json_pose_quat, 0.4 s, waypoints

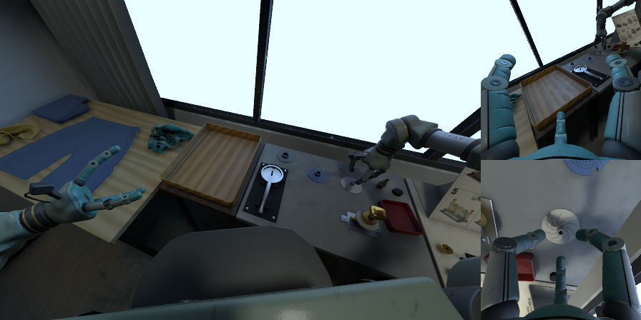R 447 -538 72, 0 -1 -100, 75 -66 0, 55, tips 0 -36 147, 31 18 147, -31 18 147. L 361 252 274, 54 -84 -7, -80 -54 28, 142, tips 0 82 147, 71 -41 147, -71 -41 147. Base. Camera 102 -8 615, 66 -6 -75, -9 -100 0
{"right": {"position": [0.447, -0.538, 0.072], "rotation": [0.003, 0.910, 0.414, -0.001], "gripper": 0.055, "thumb": [0.000, -0.036, 0.147], "index": [0.031, 0.018, 0.147], "middle": [-0.031, 0.018, 0.147]}, "left": {"position": [0.361, 0.252, 0.274], "rotation": [0.406, 0.686, -0.256, 0.547], "gripper": 0.142, "thumb": [0.000, 0.082, 0.147], "index": [0.071, -0.041, 0.147], "middle": [-0.071, -0.041, 0.147]}, "base": [0.000, 0.000, 0.000]}

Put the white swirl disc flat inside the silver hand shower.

{"right": {"position": [0.447, -0.537, 0.069], "rotation": [-0.001, 0.910, 0.414, 0.001], "gripper": 0.056}, "left": {"position": [0.360, 0.252, 0.274], "rotation": [0.406, 0.685, -0.256, 0.548]}}
